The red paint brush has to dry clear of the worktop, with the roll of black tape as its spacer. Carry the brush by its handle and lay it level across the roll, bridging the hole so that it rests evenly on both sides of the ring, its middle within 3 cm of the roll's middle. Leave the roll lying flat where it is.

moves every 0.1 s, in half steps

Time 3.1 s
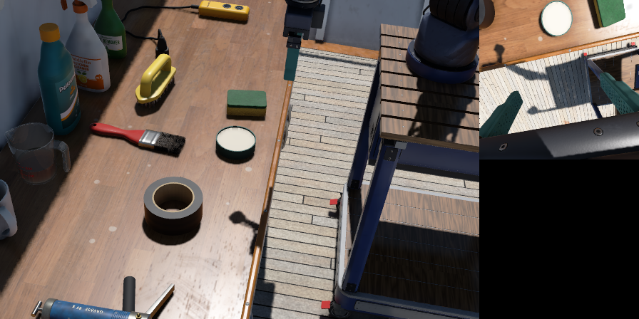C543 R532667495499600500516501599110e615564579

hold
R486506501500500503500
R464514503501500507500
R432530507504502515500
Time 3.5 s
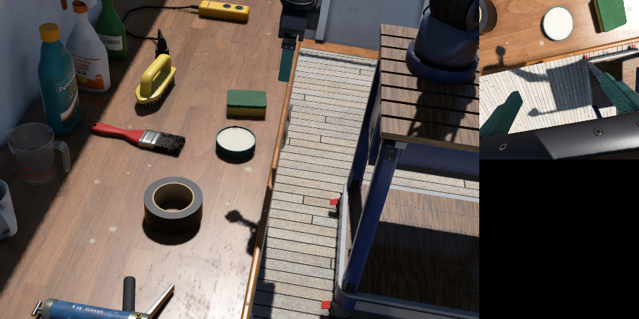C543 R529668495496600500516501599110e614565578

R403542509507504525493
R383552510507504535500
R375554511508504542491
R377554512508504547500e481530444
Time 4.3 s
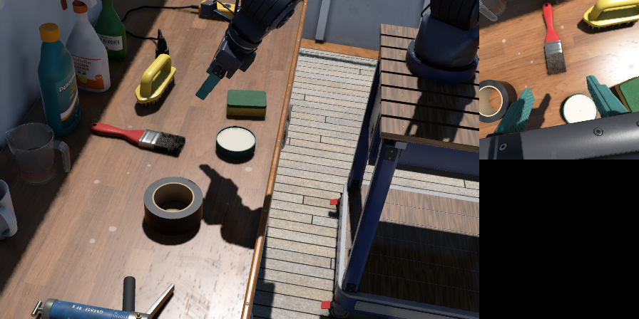C543 R488687500449585512521499598075e606576560

R384562514510506548495
R386568513509504544500
R391572513508504539500e494592378
R407572511506502531500
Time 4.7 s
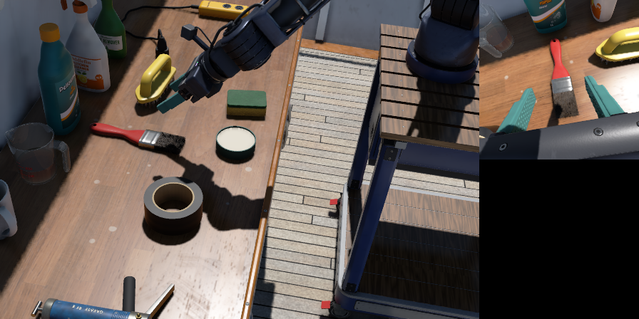C543 R467700503430569518525500597070e603589542

R426568509504502522500
R449556509
R465544507
R482526503500500503500
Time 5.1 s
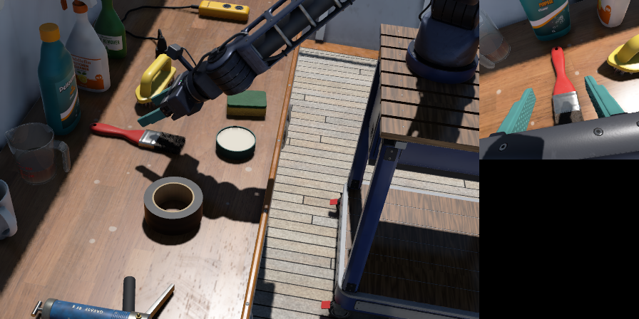C543 R458710504426564519525500597070e599601530

hold
R498504501
hold
R500500500
hold
R494506502
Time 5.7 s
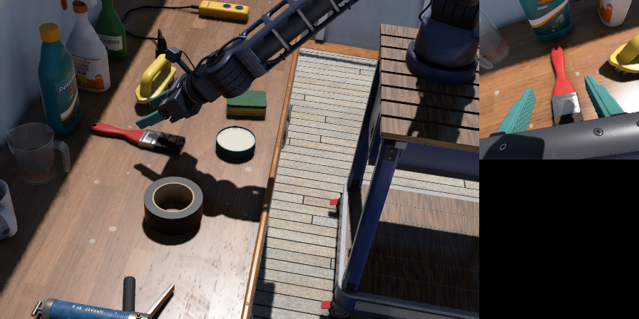C543 R458711504425564519525500597070e599603529

R481518505500500500493
R462534509
R447548513500500500483
R441554515
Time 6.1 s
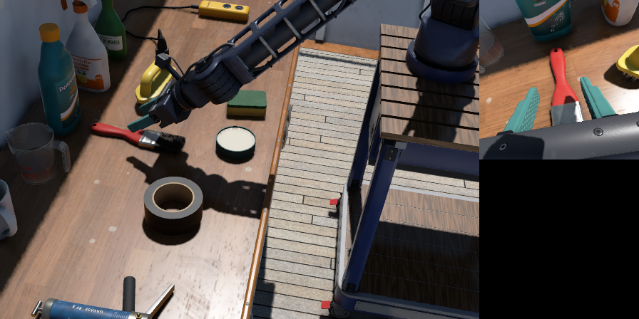C543 R451717506425564519525500597053e594607528

R445554515500500500491
R456546512
R469538509
R481530505
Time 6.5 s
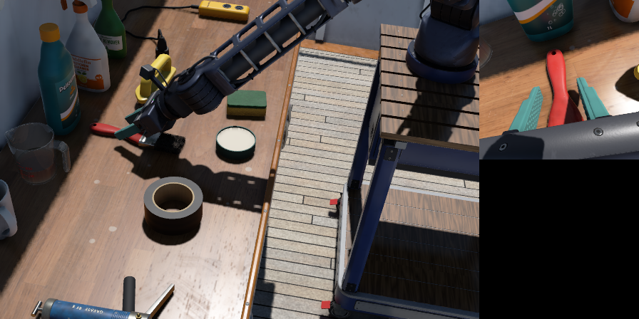C543 R444725508426564520525500597049e586615527

R488522501
R493514501
hold
hold
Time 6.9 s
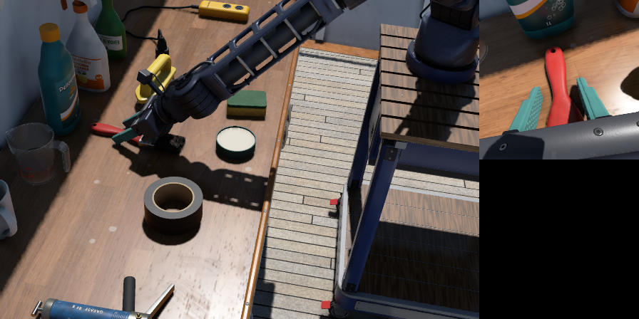C543 R442728508425564519525500597049e584618526

R500498500500500500460
R500500500500500500460
R500500500500500500460
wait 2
R501498502500500500467
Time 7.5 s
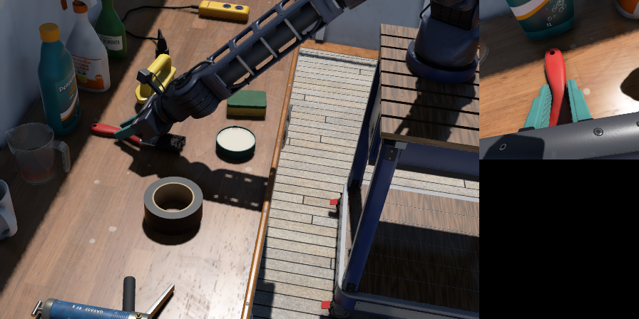C543 R442727508425564519525500597023e584618526

R501502502
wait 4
R500486500
R500468500
R502438496500496500500
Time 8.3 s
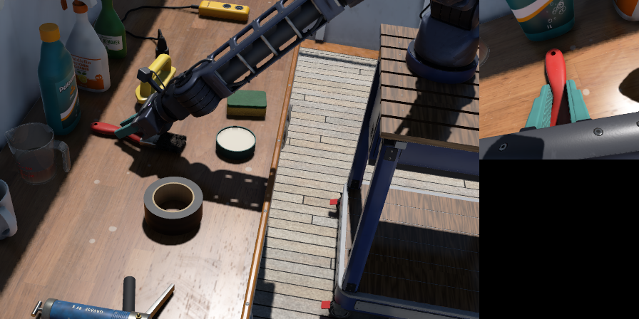C543 R442725508425564520525500597022e584616527

R506420488500490500500
R514406472500478500500
R521406456500468500500
R532420437500462500500
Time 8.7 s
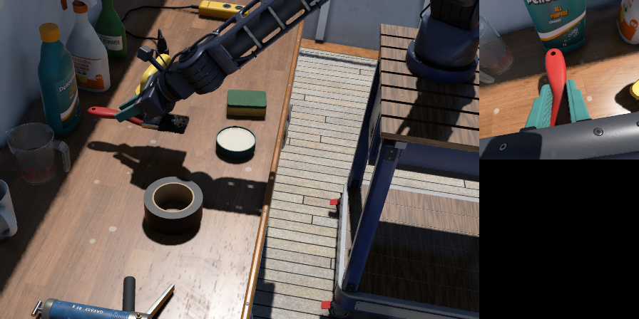C543 R444710504424564511514500599022e588605534

R541440425500458500500
R546462416499458498500
R549478414499458498500
R550490411499460498500
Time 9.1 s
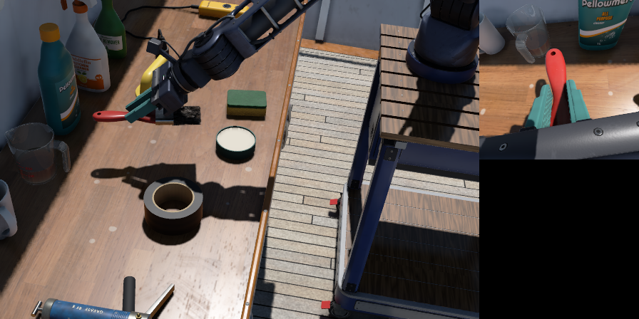C543 R452702490424564491489500599022e592597540

R550502411500462500500
R547508420500468500500
R540514431500476500500
R530512451500486500500
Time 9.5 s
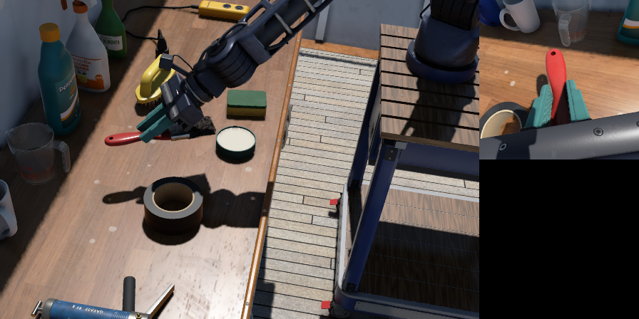C543 R460703475427564476469500595022e595596539

R520512467
R511506484
hold
hold
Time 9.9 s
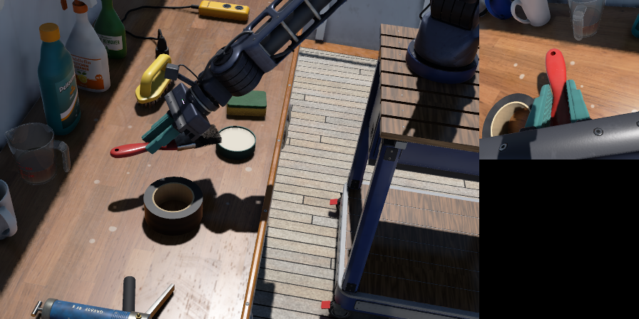C543 R463704471427564474466500594022e596597536

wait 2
R504500479
R507504454
R513512422e495528474
R516520404
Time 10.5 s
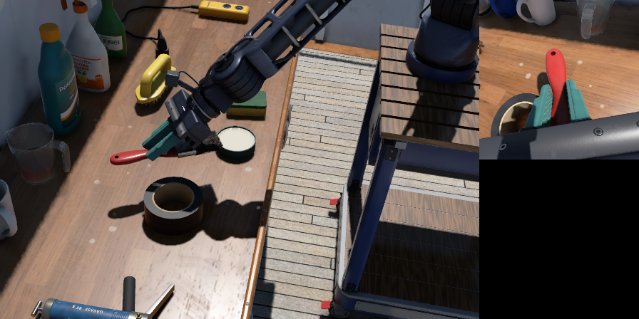C543 R463705464427564474466500594022e595599535

R518528400
R515534412498498501500
R509536437
R508536458
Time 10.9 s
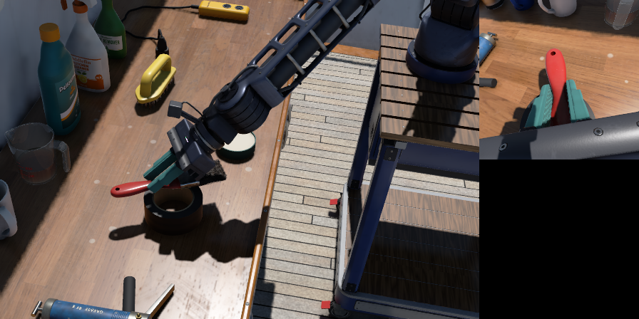C543 R466711448428564474466500594022e594608527

R506528478500500500500
R501524492
R500512497
hold
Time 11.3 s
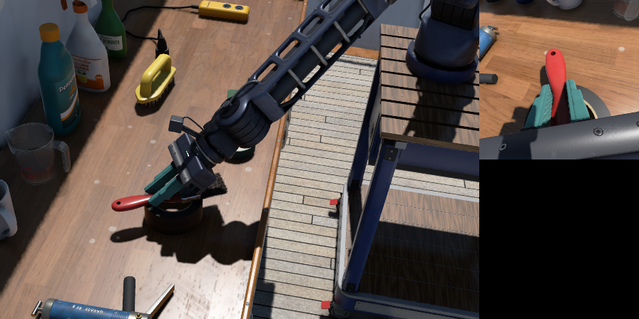C543 R466716445428564474466500594022e594611524

hold
hold
hold
R500500500500500500526
hold
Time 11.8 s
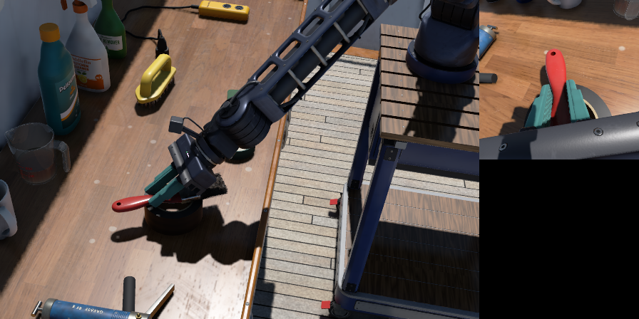C543 R467716445428564474466500594022e594611524

hold
hold
hold
hold
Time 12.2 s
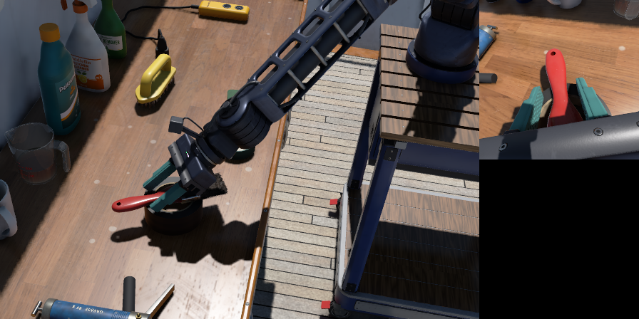C543 R467716445428564474466500594048e594611524

R501496502500500500503
R508480504
R518460507500500500507
R534434511
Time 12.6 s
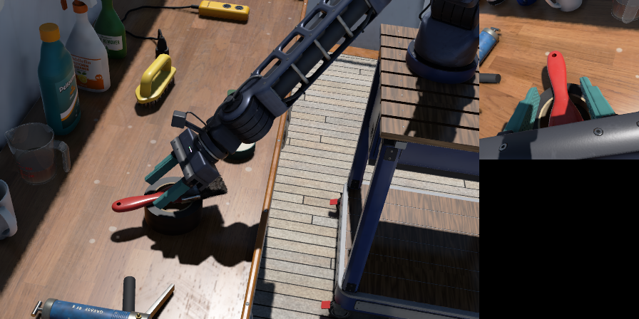C543 R468711446428564473466500594058e595609525

R550416519500500500508
R564410524
R571414526500500500503
R565430525
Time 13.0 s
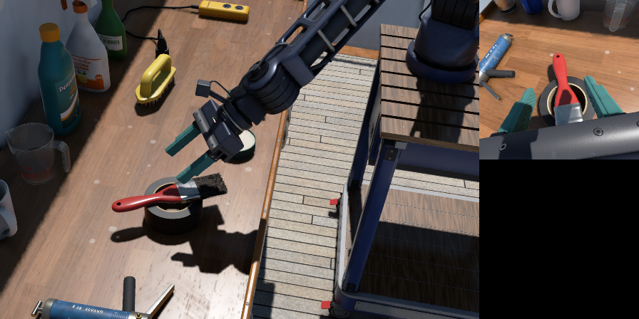C543 R480696450427563473465500594069e604596532

R556442523
R542462515
R530474512
R516486505
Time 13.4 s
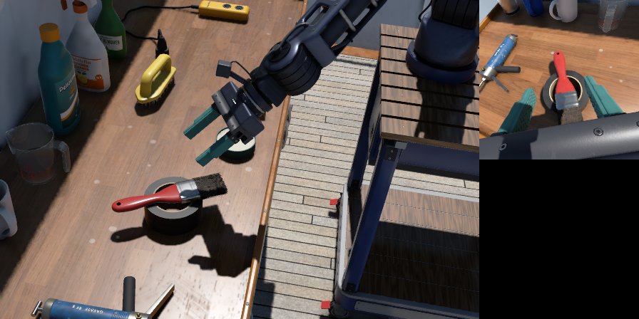C543 R487689453427563473466500594069e611588538

hold
hold
hold
hold
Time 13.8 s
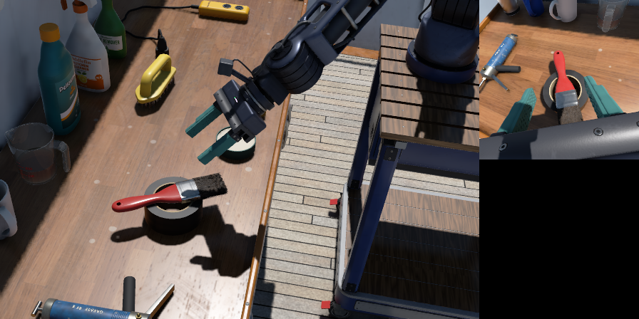C543 R487689453427564473466500594069e612587538

hold
hold
hold
hold
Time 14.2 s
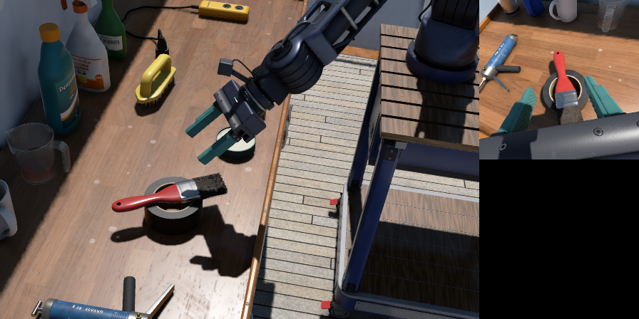C543 R487689453427564474466500594069e612587538

done
